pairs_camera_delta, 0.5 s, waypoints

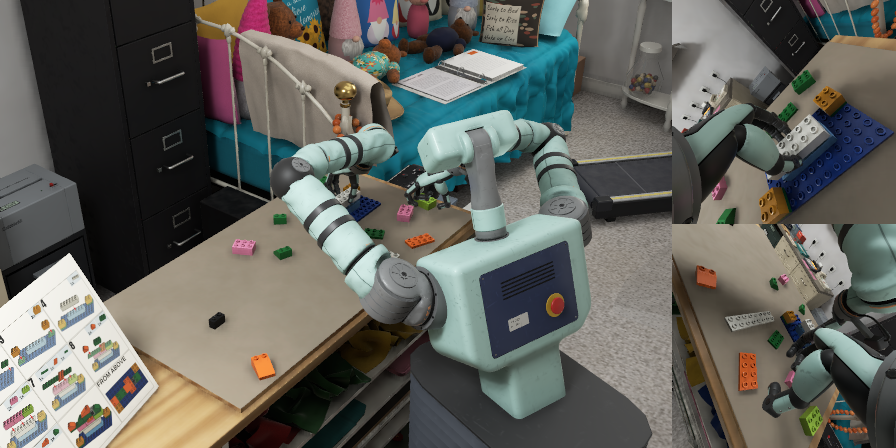R 211 -36 1947, 1 85 52, -98 -10 18, 28, tips 13 12 91, 13 67 91, 5 37 62. L 18 -67 2055, 0 85 52, 81 31 -51, 27, tips 12 -19 104, 20 -59 105, 5 -59 105. Base. Camera 1092, -1 -85 -53

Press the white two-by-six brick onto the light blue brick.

R: grip=-1 thumb thumb_x=+0 thumb_y=+0 thumb_z=+0 index index_x=+0 index_y=+0 index_z=+0 middle middle_x=+0 middle_y=+0 middle_z=+0 | L: position x=-2 y=+4 z=+5 rotation rx=-0.4 ry=-0.9 rz=-1.5 grip=-15 thumb thumb_x=+1 thumb_y=-12 thumb_z=-2 index index_x=-1 index_y=+6 index_z=-1 middle middle_x=+1 middle_y=+6 middle_z=-2 | base forward=+0 left=+0 turn_left=+0.0
